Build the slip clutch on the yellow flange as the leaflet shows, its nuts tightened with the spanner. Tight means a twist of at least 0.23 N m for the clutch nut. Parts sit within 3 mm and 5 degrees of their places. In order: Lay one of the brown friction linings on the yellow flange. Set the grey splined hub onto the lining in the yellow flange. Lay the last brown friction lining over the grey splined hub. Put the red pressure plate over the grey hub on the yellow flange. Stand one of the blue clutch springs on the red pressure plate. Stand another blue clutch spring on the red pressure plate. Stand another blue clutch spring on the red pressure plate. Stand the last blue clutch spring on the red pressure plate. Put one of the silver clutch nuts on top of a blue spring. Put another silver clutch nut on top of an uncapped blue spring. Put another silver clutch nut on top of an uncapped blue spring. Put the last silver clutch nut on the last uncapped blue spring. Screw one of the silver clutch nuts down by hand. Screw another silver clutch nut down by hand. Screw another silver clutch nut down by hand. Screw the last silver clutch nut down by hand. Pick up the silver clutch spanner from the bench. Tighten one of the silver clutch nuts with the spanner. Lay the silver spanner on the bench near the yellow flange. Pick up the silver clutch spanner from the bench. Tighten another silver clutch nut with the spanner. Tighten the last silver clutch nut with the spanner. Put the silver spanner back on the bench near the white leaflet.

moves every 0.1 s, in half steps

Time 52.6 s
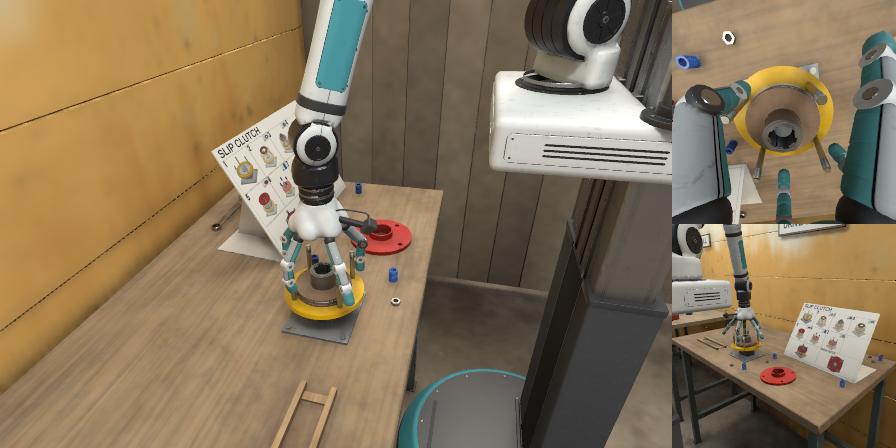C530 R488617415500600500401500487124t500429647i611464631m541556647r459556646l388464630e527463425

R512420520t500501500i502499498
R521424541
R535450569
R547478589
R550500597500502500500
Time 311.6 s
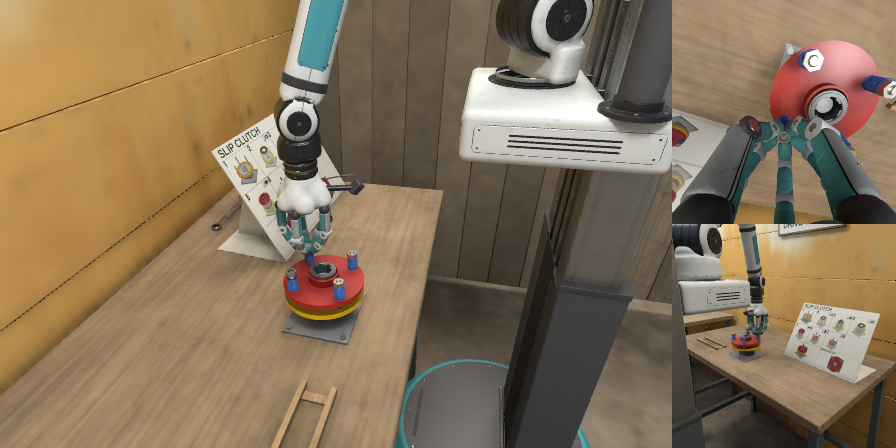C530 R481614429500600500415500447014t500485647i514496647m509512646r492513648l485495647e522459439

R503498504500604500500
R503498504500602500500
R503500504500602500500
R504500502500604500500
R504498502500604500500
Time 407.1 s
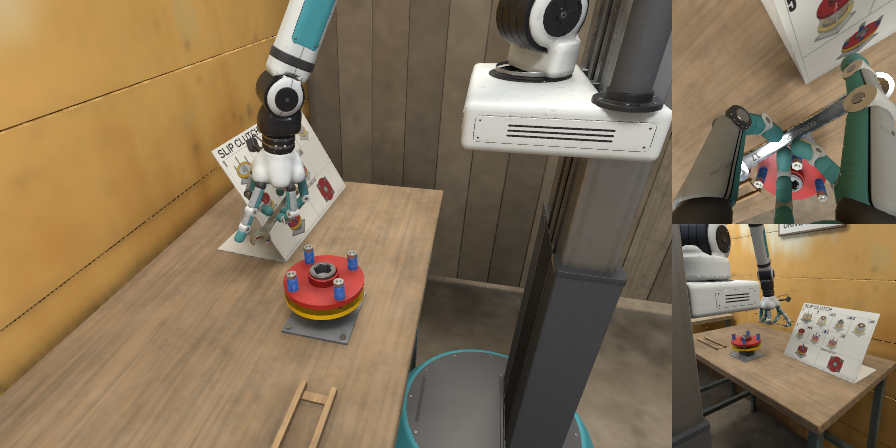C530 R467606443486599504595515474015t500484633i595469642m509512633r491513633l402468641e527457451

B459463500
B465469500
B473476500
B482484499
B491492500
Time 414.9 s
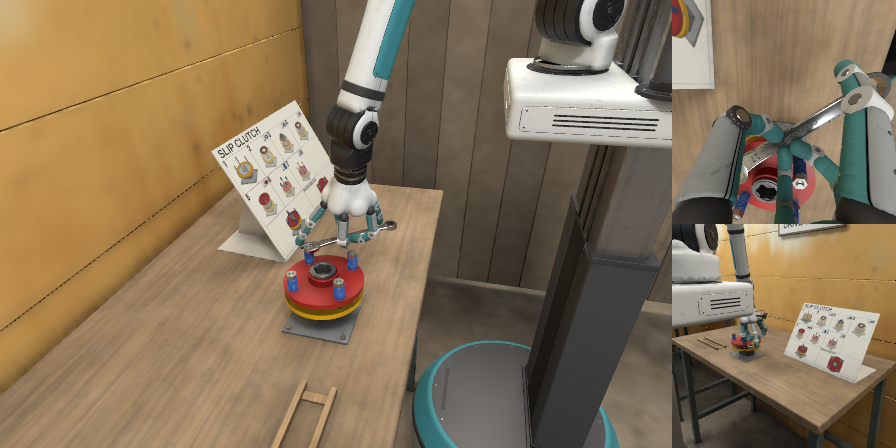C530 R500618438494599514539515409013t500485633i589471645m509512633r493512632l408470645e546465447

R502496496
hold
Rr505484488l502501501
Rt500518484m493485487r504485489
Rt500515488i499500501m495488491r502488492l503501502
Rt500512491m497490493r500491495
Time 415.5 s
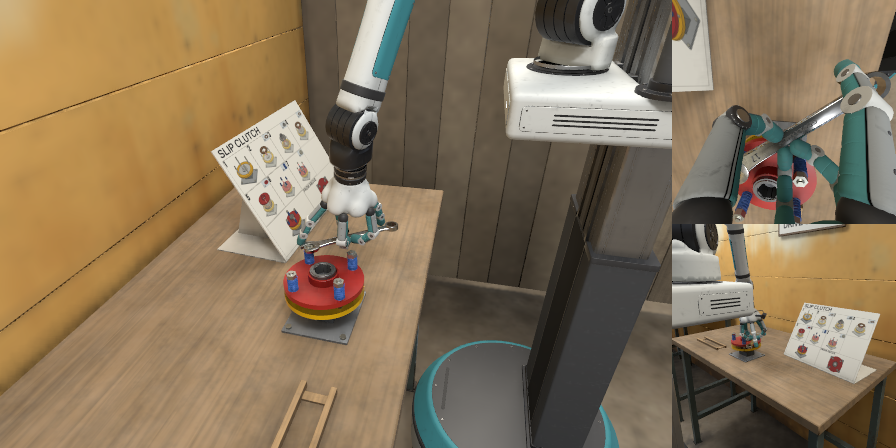C530 R500618438494599514537515408013t500485633i589471645m509512633r493512633l411471645e546465447

R501496498500500500500t500510493m499492495r499492496
R501496498502498501500t500508493m499493495r498494497
R499498502504494502500t500508494m500494496r497495498
R499498506504492502500t500507495i501500499m500495497
R500496504504494502500r497496499
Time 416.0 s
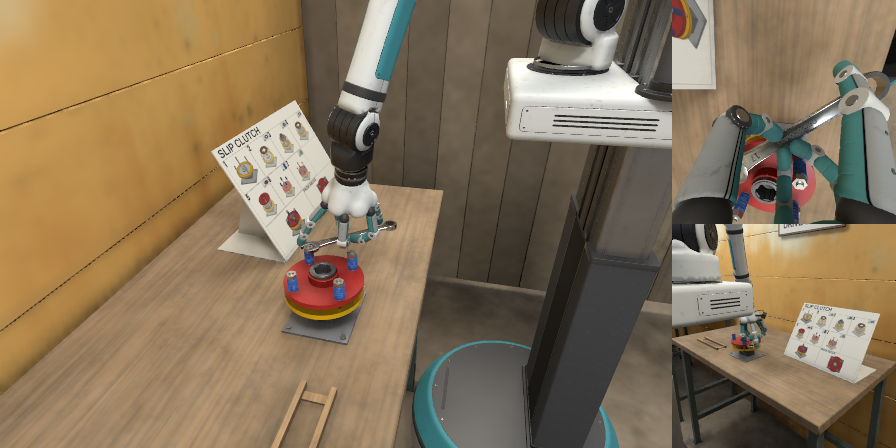C530 R500618438493598517540518410014t500484633i588471646m509511633r492512633l411471646e546465446

R504496505t500506495m500496497r498497499
R508498507l499500499
R510498507i502500499m500497498l498500499
R513498509t500505496i502499499l497499498
R515498510i503499499
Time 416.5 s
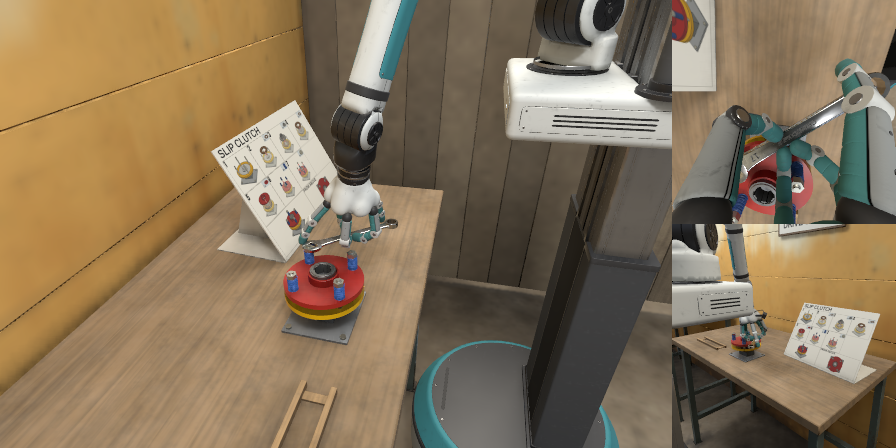C530 R501618439492598517541519411014t500484633i590471644m509512633r491512633l410471645e547464446

R510498510i503499499r499497499l497499498
R510498507i503499499
Rl497499499
R505496503
Ri501500499
hold
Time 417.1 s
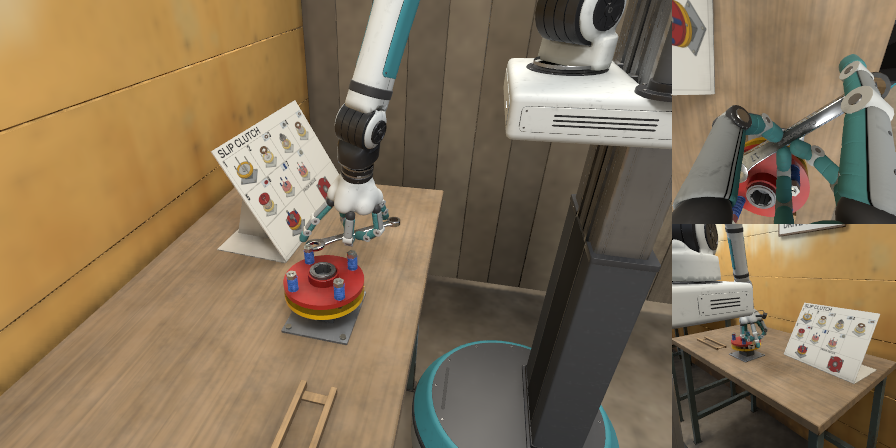C530 R502618441492598517541519411014t500484633i594470643m509512633r491512633l405469643e547464447

hold
R505498503
R508498507502500501500
R511496508
R511494508
R510490507
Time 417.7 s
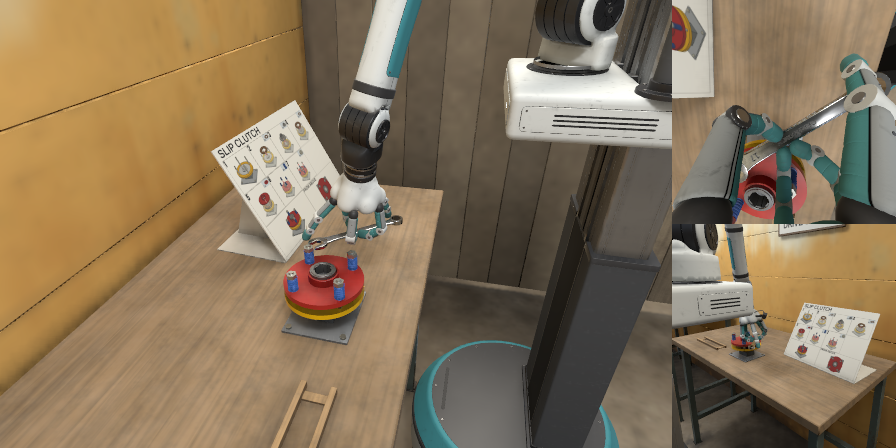C530 R504617442492598518541520411014t500484633i594469642m509512633r491512633l405469643e547463447

R508488507
R507484504
R503480504500498500500i501500500r499498499l499500499
R499478506500490500500
R493476512500482500500
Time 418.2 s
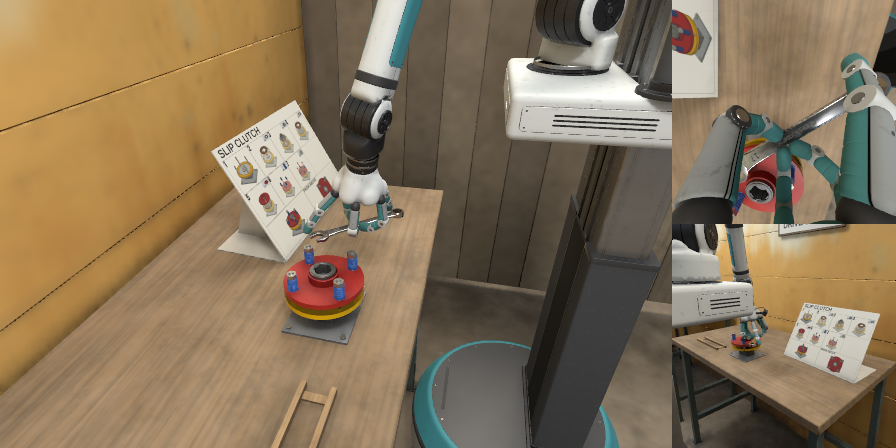C530 R504614443492598518544520412014t500484633i596469642m509512633r491512633l405469642e550460449

R482480520500474500500
R473486529500464500500
R467492537500456500500
R464496537499452502500
R467502537499456502500
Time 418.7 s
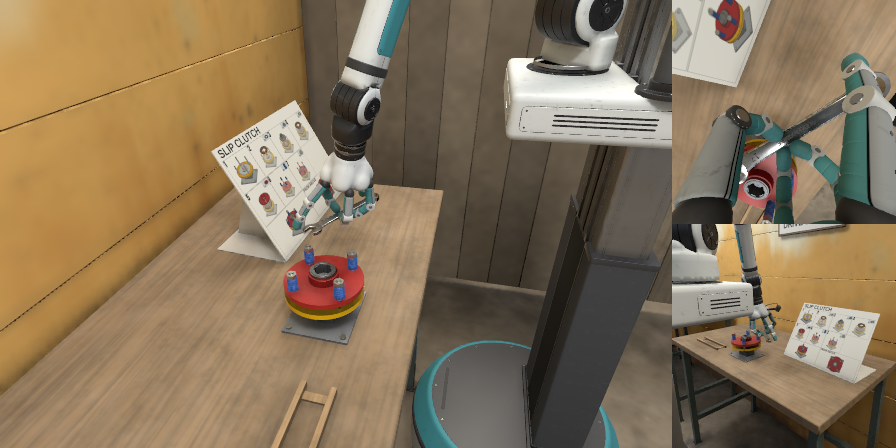C530 R496611451486598513571519433014t500484633i596469642m509512633r491512633l405469642e549458456

R471508532500460500500
R479514523502468501500
R488518514502478501500
R497516505499488502500
R502514501
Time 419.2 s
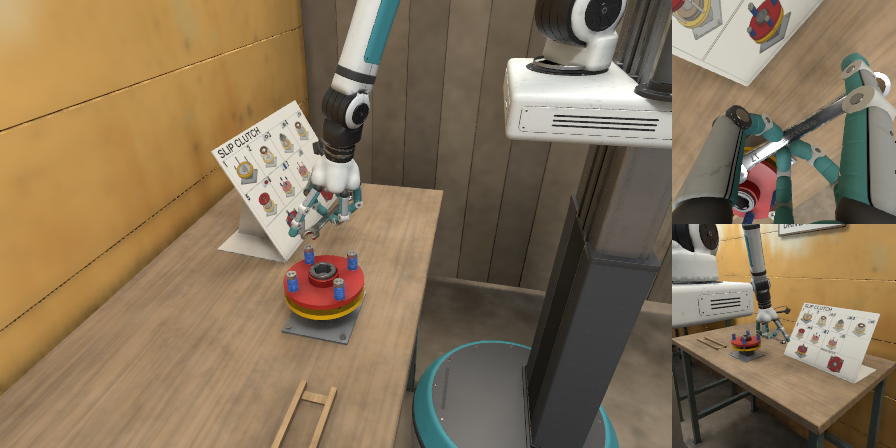C530 R491615455483598510586520453014t500484633i596469642m509512633r491512633l405469642e544462459

R502510496
R503506495
R504502497
hold
hold
R503496499
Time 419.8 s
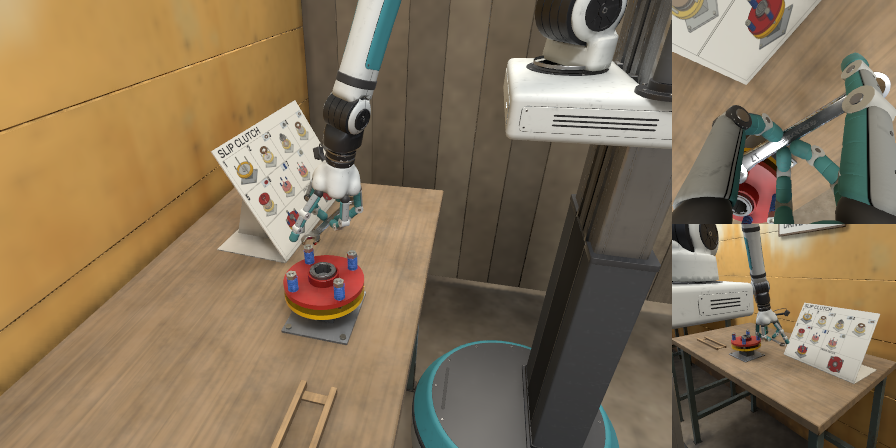C530 R491618455482598509586520453014t500484633i596469642m509512633r491512633l405469642e543463459

R502496496
R504496493502500501500
R505496491503500504500
R504496493
R498496499499496502500
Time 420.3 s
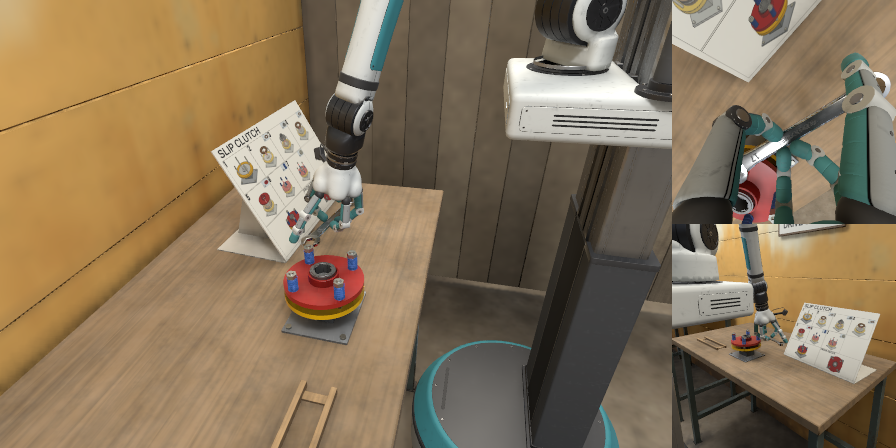C530 R491617453481598510586522454014t500484633i596469642m509512633r491512633l405469642e544463457

R494498503500492500500
R493498505500490500500
R491498504500488500500
R491498504500488500500
R492498502500488500500
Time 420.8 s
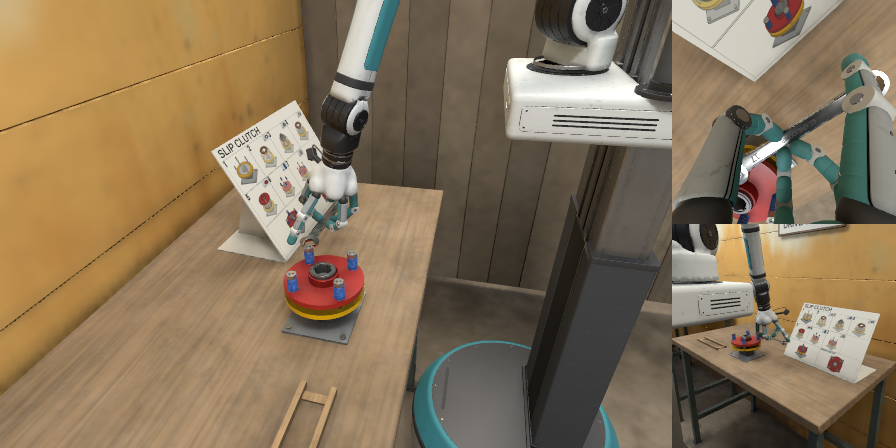C530 R488617453480598509590521462014t500484633i596469642m509512633r491512633l405469642e543464458

R492498502499488502500
R491496504499488502500
R491496504500488500500
R491498504500488500500
R492498502500486500500
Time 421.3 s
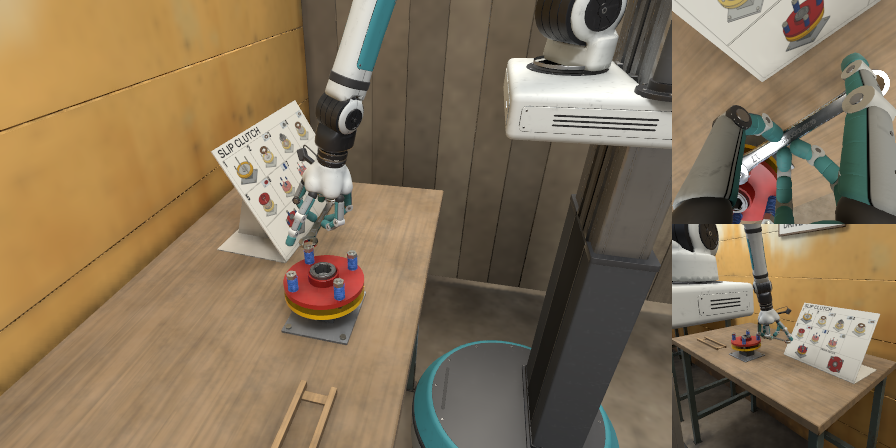C530 R485617454479598506594522473014t500484633i596469642m509512633r491512633l405469642e542464460

R492498502500486500500
R492498502500488500500
R492498502500488500500
R492496502500486500500
R491496500499486502500
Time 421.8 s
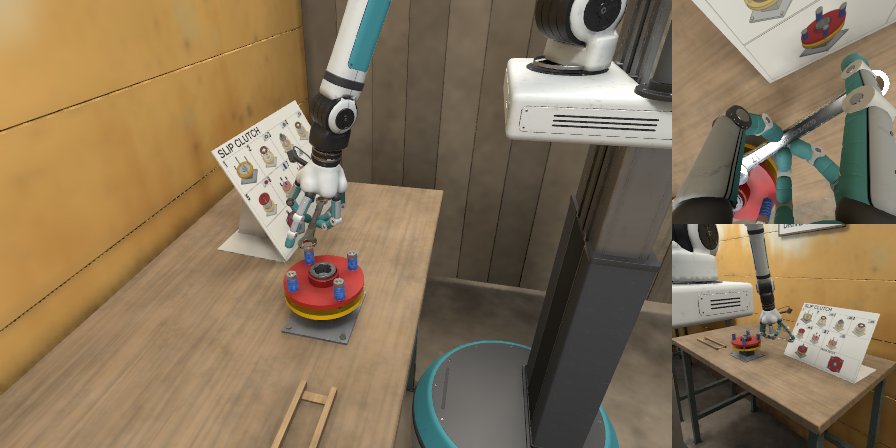C530 R482617454479598503597521486014t500484633i596469642m509512633r491512633l405469642e541465461

R493498501499486502500
R494498499500488500500
R496498498500492500500
R502498496500496500500
R504498493
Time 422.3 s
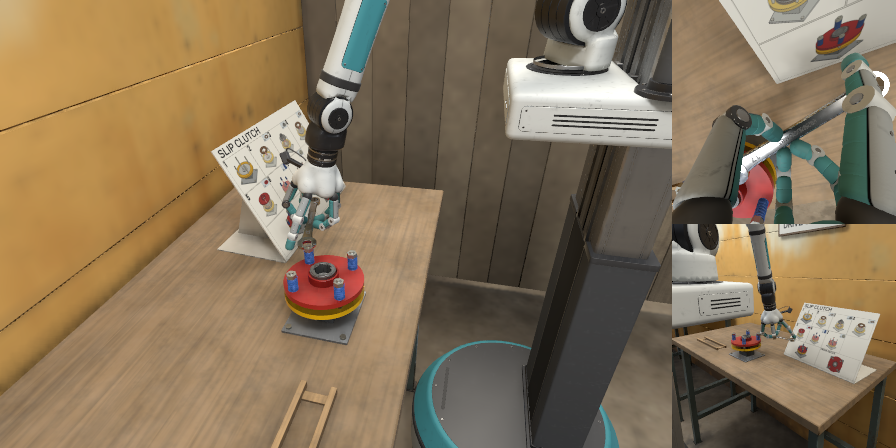C530 R480618453478598501598522495015t500484633i596469642m509512633r491512633l405469642e541466461

R506500489
R506500489
R504498488
R504498488
hold
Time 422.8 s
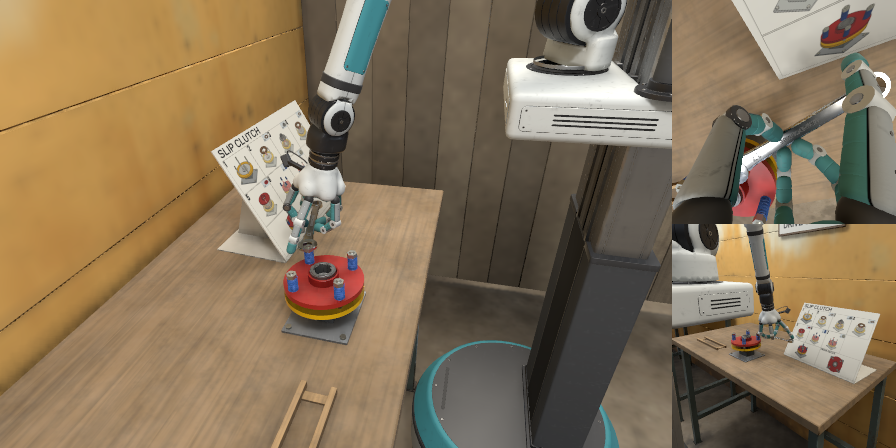C530 R481618451479598501598521495015t500484633i596469642m511512634r491512633l405469642e541466460

hold
hold
hold
R500496500500498500500
R499498502500496500500
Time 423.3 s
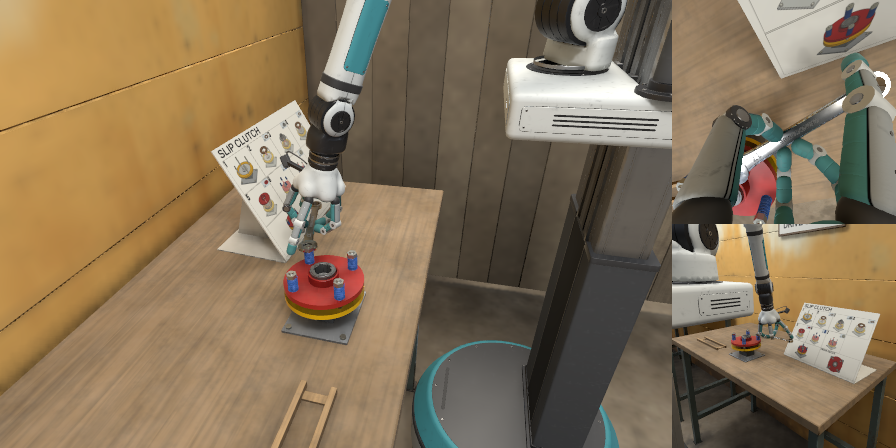C530 R481618450479598501598521496015t500484633i596469642m511512633r491512633l405469642e541466460

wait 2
R500496500t500505496m498496497r500498500
R501496498
R502498496
R502498496
R502496496
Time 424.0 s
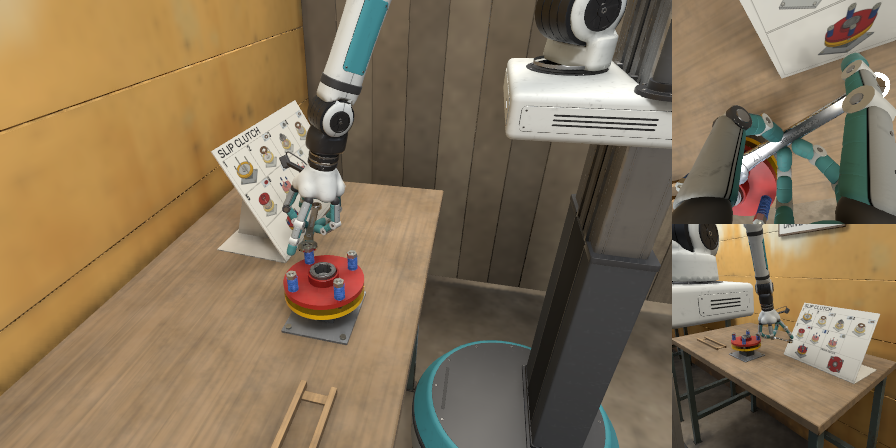C530 R481619450479598501598521496016t500485633i596469642m511513634r492513633l405469642e540467459

R502496496
hold
Rm496496496
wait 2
R506494497500504500500t500509493i502499499m495491493r501494497l498499499
R507492495499508497500t500514488m491487488r504489493
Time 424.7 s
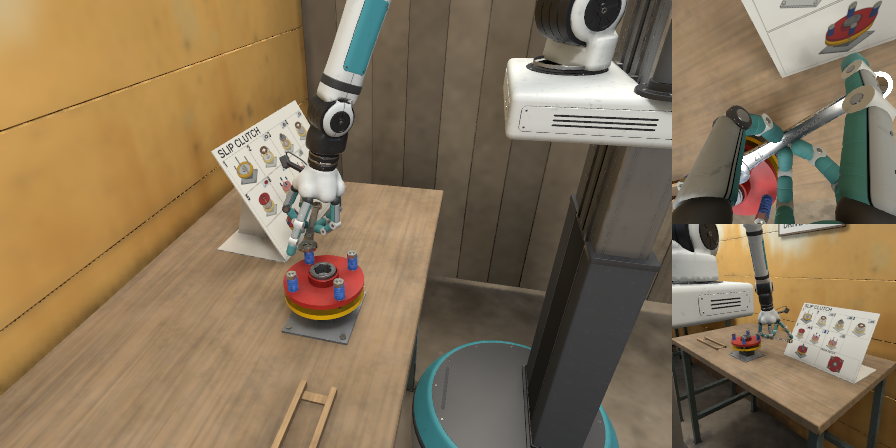C530 R481618450479598501598521495015t500485633i596469642m510513633r493513633l404469642e541466459

R506492497500506496500t500519483i499500500m489483484r507485489l501500501
R504496497500502496500i497501501l504501502
R505498498500506496500t500520482i496501502l505502503
R510498499500512496500i495501502l504501502
R514496499498518495500i495501502r505485489l504501502
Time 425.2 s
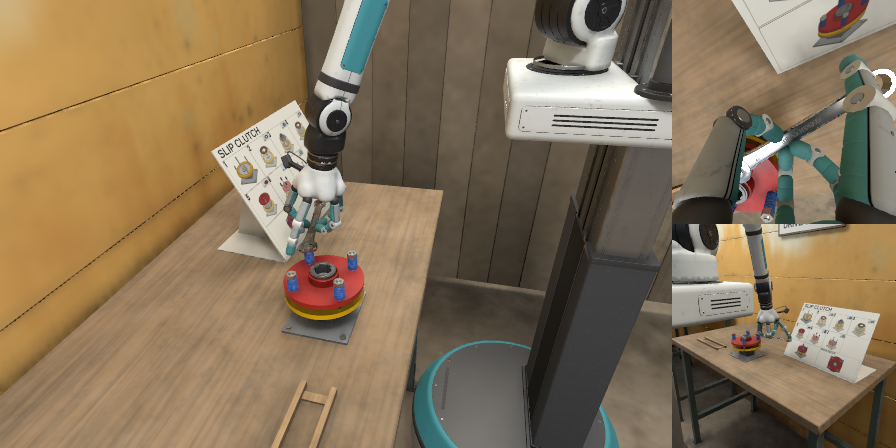C530 R482618449483598502598518488013t500485633i593470643m508512633r494512632l407470644e541466459

R520496497498522495500
R525498495500528496500
R529498493501532498500
R527496492500534500500
R525496491500534500500
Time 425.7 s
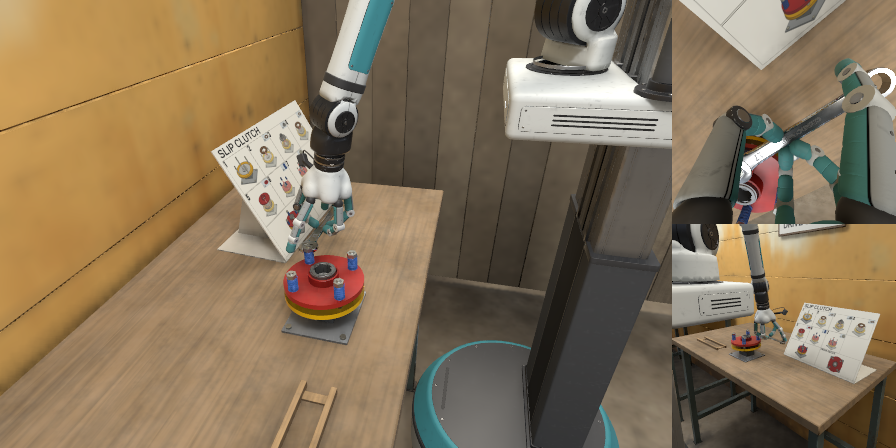C530 R487618448485599506592516463013t500485633i590471644m509512633r494512633l410471645e542465456

R525498491499530497500
R522498489499526497500t501520482i499500501m491483484r503484489l501501500
R518496492501520498500
R513496493500514500500
hold
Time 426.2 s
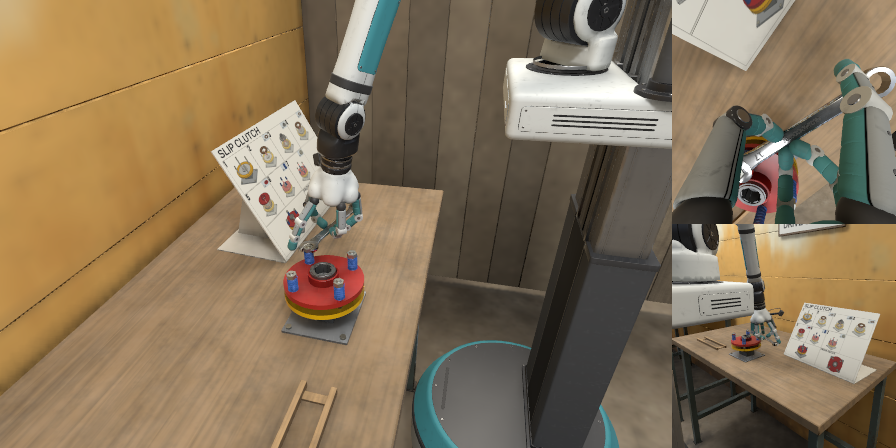C530 R491618446487599509582516445013t500485633i589471645m509512633r494512633l411471645e543465454

hold
hold
R508496498499504497500
R510496494498510499500
R513498493500514500500t501520481m492483483r502484488
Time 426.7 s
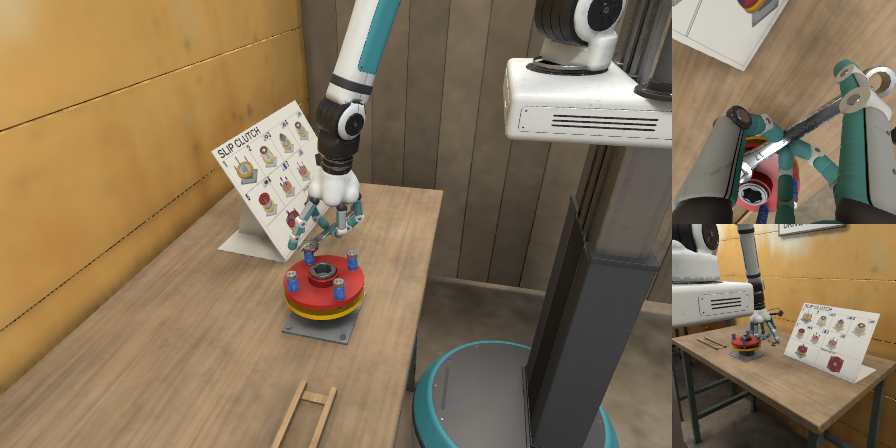C530 R491618446488599509580515442013t500485633i589471645m509512633r494512633l411471645e544465454

R514498491500514500500
R514496491501514498500
R513496493498514499500t501520482r501484489
R512496491498516499500
R512496491498516499500
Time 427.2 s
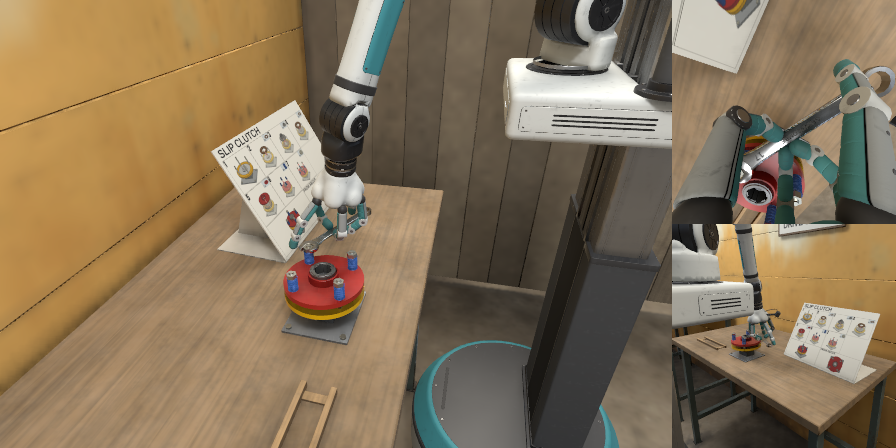C530 R494618444489599510572515432013t500485633i589471645m509512633r494512633l411471645e544464452

R512496491500514500500
R512496491500514500500
R512496491499516497500
R512496491498516499500t501520481r500483489
R510496490498514499500
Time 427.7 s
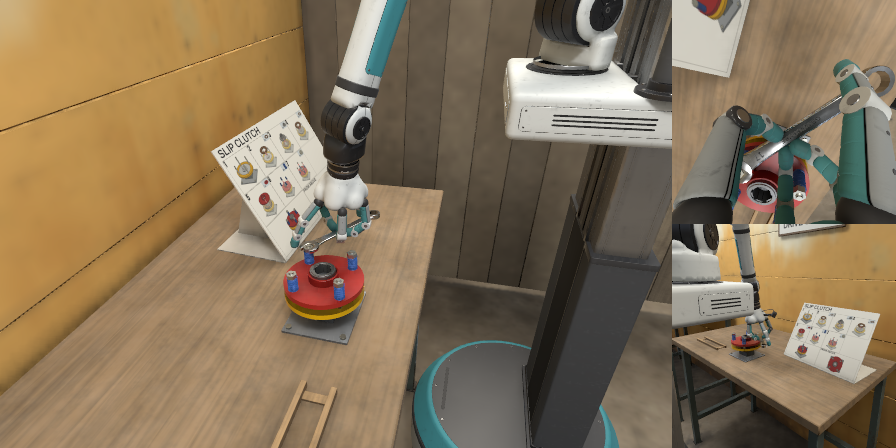C530 R495618442490599512562516423013t500485633i589471645m509511633r494512633l411471645e545464451

R510496490498514499500
R510496490498516499500
R511496488500516500500t501520482m493483484r499483490
R511496488500516500500
R508496489498516499500
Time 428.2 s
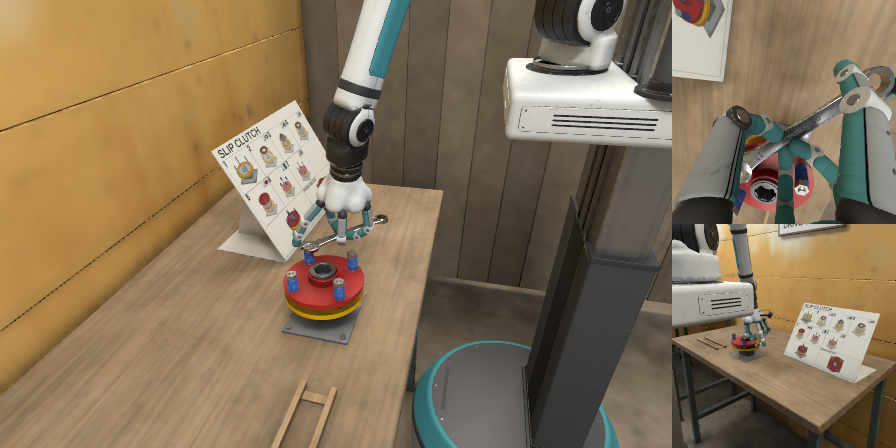C530 R497618440491599514552516416012t500485633i589471645m508511633r494512633l411471645e545465449

R508496489498514499500
R508496489498514499500t501520481r498483490
R508496489498516499500
R508496489498516499500
R509496487498516499500
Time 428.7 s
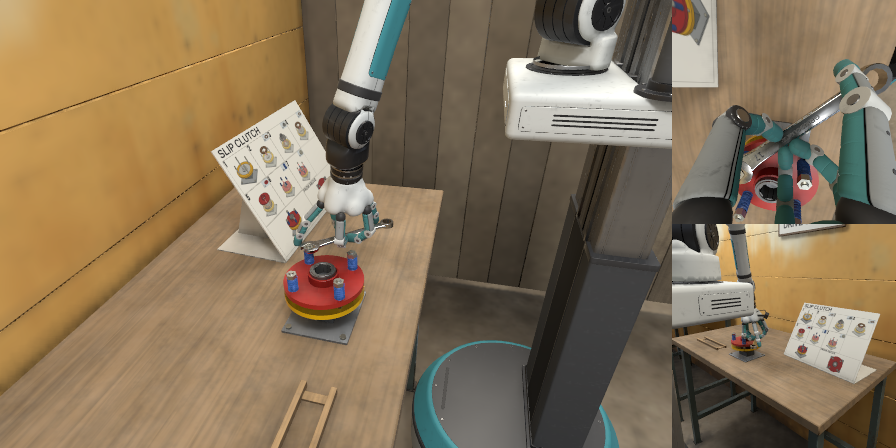C530 R498618439494599514541515410012t500484634i589471645m509511634r494511633l411471645e545465447

R510494485498516499500
R504496502500498500500t500521482m489487484r508486485
hold
hold
hold
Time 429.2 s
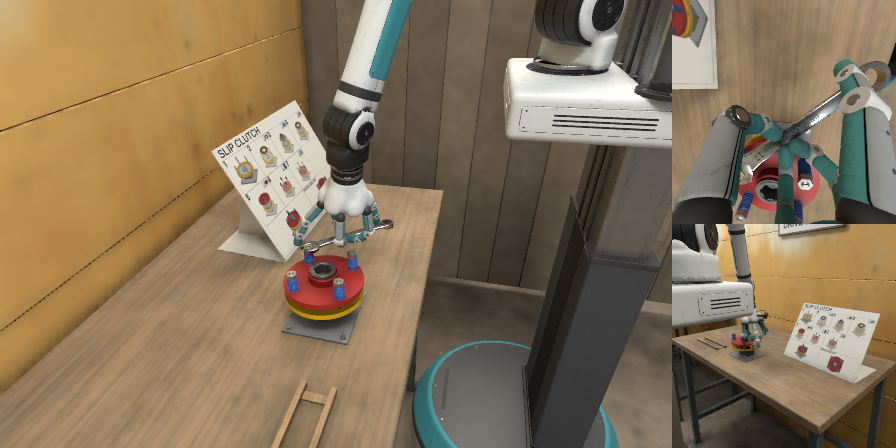C530 R498618438493599515540516410012t500484634i589471645m508510634r495511633l411471645e545465447

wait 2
Rt500519484m491487486r506487487
Rt500515488i499501500m493490489r504489490l501500501
Rt500512491m495492492r502492493
R503496499502498501500t500510492m496494493r501493494
R504496502504488502500t500509494i501500500m497495494r500494495
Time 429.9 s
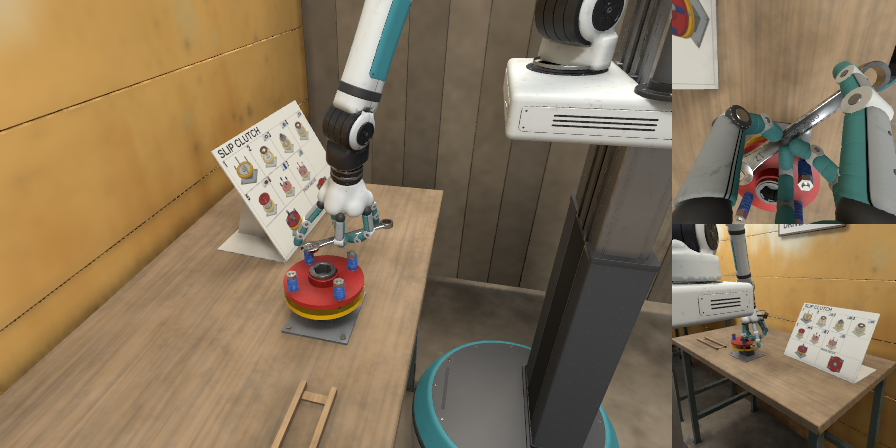C530 R498618439493599516542517411013t500484634i588472645m508511633r495512633l412472646e545465447

R502494505504480502500t500508495m498496495r500495496
R502494505502484501500t500507496m499496497r500496497
R503496506t500506496m500496497l499500500
R508498507r500496497
R511498508t500505496i501500500l499499499
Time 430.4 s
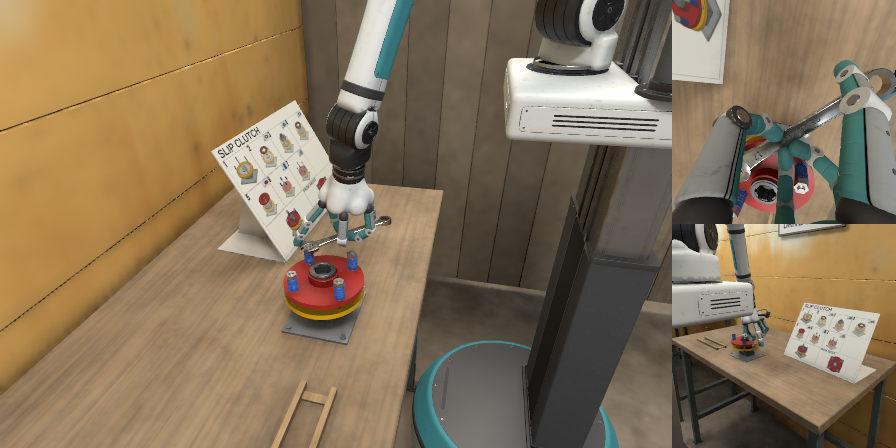C530 R498618440491598516549518415013t500484634i589471645m508512633r493512633l411471646e546465447

R514498512i501499499m501496498r500497497l499499499
R516498513i502499499l498499499
R514498512i503499498r501497498l497499498
R511496508l497499498
R511496506i503499499
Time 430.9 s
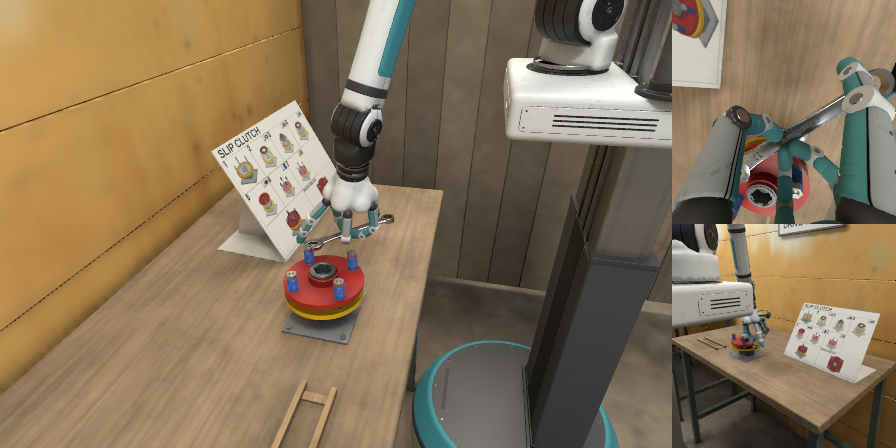C530 R500618442491598516549518415013t500484634i592470644m508512633r493512633l408470644e546464448

R507498504i502499499l497499499
Ri502499499m502496499
Rr502497498
hold
R505496503502500501500
R508496507
